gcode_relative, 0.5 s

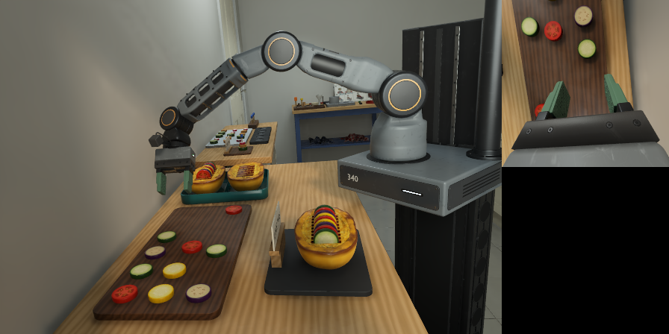R 578 -292 962, 36 45 -82, 78 -63 0, 58. Base. Camera 902 586 1253, -52 -81 -27, -82 56 -10

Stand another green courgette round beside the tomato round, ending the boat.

G91 G1 X60.9 Y61.9 Z-41.1 A15.6 B-11.6 C-1.3 S58.4
